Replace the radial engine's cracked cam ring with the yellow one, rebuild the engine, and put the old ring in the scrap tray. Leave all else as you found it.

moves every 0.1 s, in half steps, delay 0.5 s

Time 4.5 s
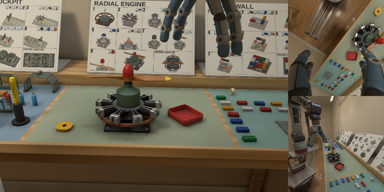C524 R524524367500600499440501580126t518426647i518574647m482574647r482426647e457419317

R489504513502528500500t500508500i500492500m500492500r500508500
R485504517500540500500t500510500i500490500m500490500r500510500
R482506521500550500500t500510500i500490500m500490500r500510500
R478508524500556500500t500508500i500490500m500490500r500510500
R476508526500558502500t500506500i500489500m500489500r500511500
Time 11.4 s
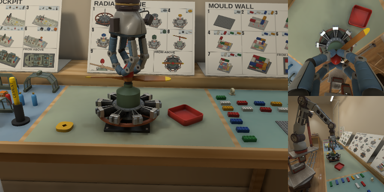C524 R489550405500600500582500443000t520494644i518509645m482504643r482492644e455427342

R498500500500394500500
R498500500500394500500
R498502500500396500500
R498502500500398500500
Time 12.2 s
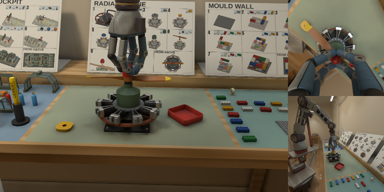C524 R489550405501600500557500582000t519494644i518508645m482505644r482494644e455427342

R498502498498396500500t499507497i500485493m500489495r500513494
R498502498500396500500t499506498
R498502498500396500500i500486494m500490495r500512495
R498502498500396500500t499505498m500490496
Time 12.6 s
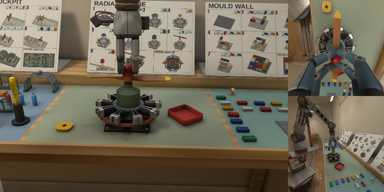C524 R489550406500600500484500599000t519494644i518507645m482505644r482493644e455427342

R498502498500396500500i500488495m500491496r500511496
R500502498500396500500t499504498i500489495m500493497r500509496
R500502500500396500500t499503499i500491496m500494497r500508497
R500504500500396498500t499502499i500492497m500495498r500507497
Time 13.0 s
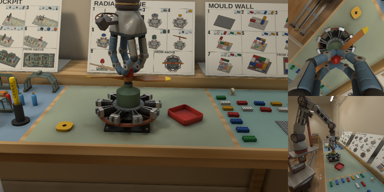C524 R489550406500600500419500559000t519494644i518507645m482505644r482493645e455427342

R500504500500402498500i500493497m500496498r500506498
R500504500500438500500
Rt499502500m500497499
Rm500496499
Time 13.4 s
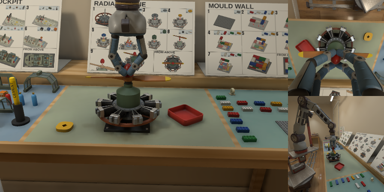C524 R489550405500600500401500486000t519494645i518508646m482505645r482493645e455427342

hold
Ri500493497r500505498
R500502500t499499500i500497498m500500499r500502499
Rt499494501i500503500m500506501r500496501
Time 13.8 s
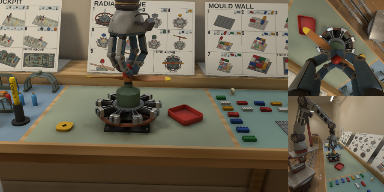C524 R489550405500600500430500429000t519494645i518508646m482505645r482493645e455427342

R500502498500504500500t499490501i500507500m500510501r500491501
R502502498500514500500t499490502i500508501m500511502r500490502
R502502498500550500500t499492501i500508501m500510501r500491501
R500500500500586500500t500497501i500504501m500504501r500494501
R500498500500604500500t500500501i500501500m500501500r500499500
R500500500500610502500t500501500m500499500r500501500
R500500500500610502500i500499500r500502500
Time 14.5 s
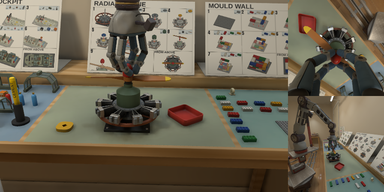C524 R489550405500600500430500428005t519489645i518511646m482509645r482490645e455427342

R500500500500608500500
R500500502500608500500
R500500500500610500500
R500500500500610502500
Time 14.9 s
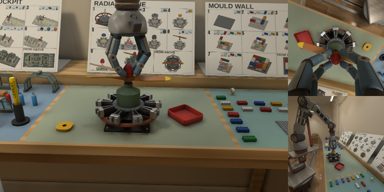C524 R489550405500600500403500475019t518482647i518517647m482518647r482482647e455427342

R500500500500608502500
R500500500500608500500
R500500500500608500500
R500500500500610502500
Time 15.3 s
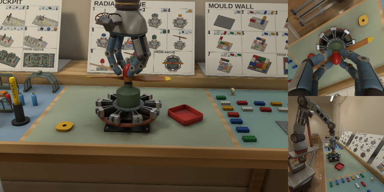C524 R489550405500600500415500553017t518483647i518517647m482517646r482483647e455427342

R500500500500610502500
R500500500500608500500
R500500500500608500500
R500500500500610500500
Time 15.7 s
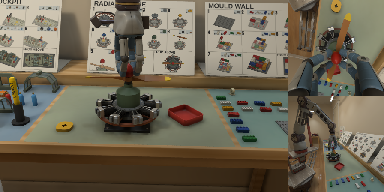C524 R489550405500600500481500598017t518483647i518517647m482517646r482483647e455427342

R500500500500610502500
R500500500500608502500
R500500500500608500500
R500500500498608500500
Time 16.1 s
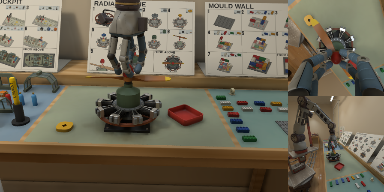C524 R489550405500600500558500581017t518483647i518516647m482517646r482483647e455427342

R500500500500610500500
R500500500500610500500
R500498500500608500500
R500500500500608500500
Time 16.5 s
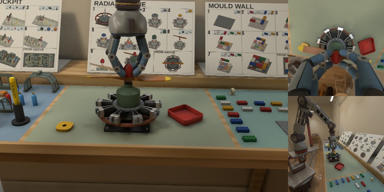C524 R489550405500600500599500513017t518483647i518516647m482517646r482483647e455427342

R500500500500610500500
R500500500500610502500
R500500500500600502500
R500500500500564500500
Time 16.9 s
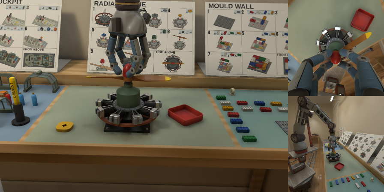C524 R489550405500600500578500437017t518483647i518516647m482517646r482483647e455427342

hold
hold
hold
Rt500504500i500497500m500497500r500504500
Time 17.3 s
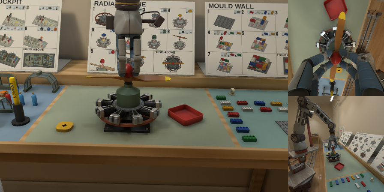C524 R489550405500600500507500400017t518483647i518516647m482517646r482483647e455427342

Rt500505500i500495500m500495500r500505500
Rt500505500i500495500r500505500
Rt500504500i500495500m500495500r500504500
Rt500503498i500496498m500496498r500505497
Rt500507496i500489495m500490495r500512494
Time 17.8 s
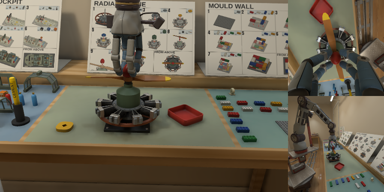C524 R489550405500600500479500402017t518483647i518516647m482517646r482483647e455427342

Rt500512494i500483491m500484492r500518491
Rm500485493r500518492
R500500500500476500500i500486493m500486493
R500500500500432500500t500509496r500515493
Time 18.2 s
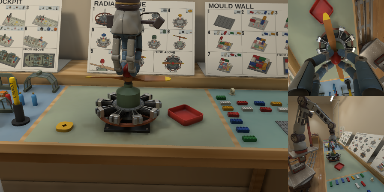C524 R489550405500600500480500402007t518488647i518512647m482512647r482487647e455427342

R500500500500402500500m500487494
R500500500500392500500
R500500500500390498500
R500500500500390498500
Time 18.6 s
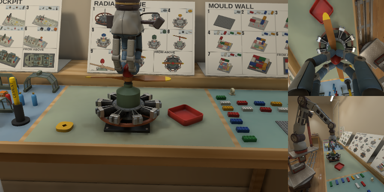C524 R489550405500600500480500402000t519492644i518506644m482507644r482493644e455427342

R500500500500390500500
R500500500500392500500
R500500500500392500500
R500500500500390500500
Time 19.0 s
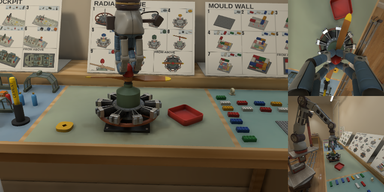C524 R489550405500600500541500409000t519493644i518506644m482506644r482493644e455427342

R500500498500390500500
R498500498500390500500
R498500498500390500500
R500502498500390500500
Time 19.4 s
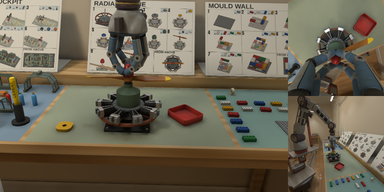C524 R489550405500600500595500468000t519493644i518506644m482506644r482493644e455427342

R500502498500390500500
R500502498500390500500
R500502498500392500500
R500502498500392500500
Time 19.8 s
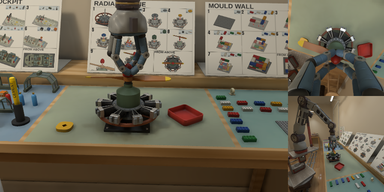C524 R489550405500600500588500547000t519494644i518507644m482507644r482494644e455427342

R500502498500390500500
R500502498500390500500
R500502498500390500500
R500502498500390498500
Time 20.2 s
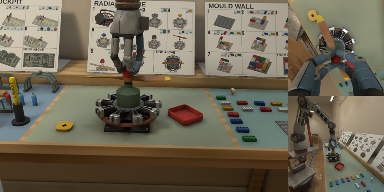C524 R489550405500600500526500597000t519494644i518507644m482507644r482494644e455427342

R500502498500390498500
R500502498498390498500
R500502498498390500500
R500502498500390500500
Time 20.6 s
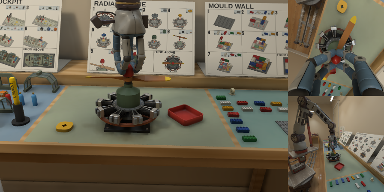C524 R489550405500600501447499585000t519494644i518507644m482507644r482494644e455427342

R500502498500390500500
R502502498500390498500
R502502498500416500500
R500502498500458500500
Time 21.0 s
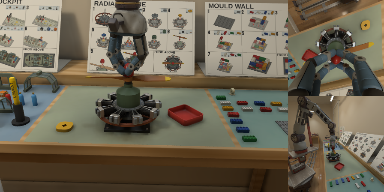C524 R489550405500600500402500520000t519494644i518507644m482507644r482494644e455427342

hold
hold
Rt499508496
R502502498500504500500t499504498i500492496m500493496r500508496
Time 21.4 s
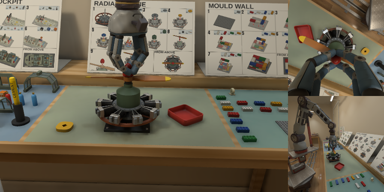C524 R489550405500600500419500442000t519494644i518507644m482506644r482494644e455427342

Rt499496500i500502500m500502500r500498500
R500502500500512500500t499491502i500509502m500509502r500491502
R500502500500550500500t499490503i500510503m500510503r500490503
R502502500500590500500t499491503i500511503m500511503r500489503
